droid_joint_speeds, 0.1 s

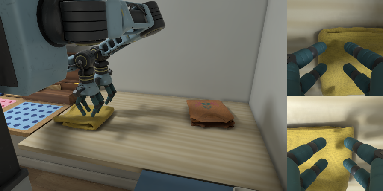R joints 91 19 -117 92 -91 62 -17, 448 -53 77, 0 1 -100, 0 -100 -1, 24, tips 19 -20 131, 19 20 131, -19 20 131, -19 -20 131. L joints 38 5 -71 101 -141 106 169, 324 -53 76, 0 1 -100, 0 100 1, 24, tips 19 20 131, 19 -20 131, -19 -20 131, -19 20 131. Torso joints 759. Base. Camera -357 -507 465, 88 28 -38, 30 -95 -2

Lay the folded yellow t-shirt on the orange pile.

[-0.05, 0.09, -0.05, 0.00, -0.06, -0.07, -0.06, 0.78, 0.000, 0.000, 0.000, 0.000, 0.000, 0.000, 0.000, 0.000, 0.000, 0.000, 0.000, 0.000, -0.01, -0.15, -0.07, -0.23, -0.06, -0.11, 0.00, 0.79, 0.000, 0.000, 0.000, 0.000, 0.000, 0.000, 0.000, 0.000, 0.000, 0.000, 0.000, 0.000, 0.000, 0.000, 0.000, 0.00]
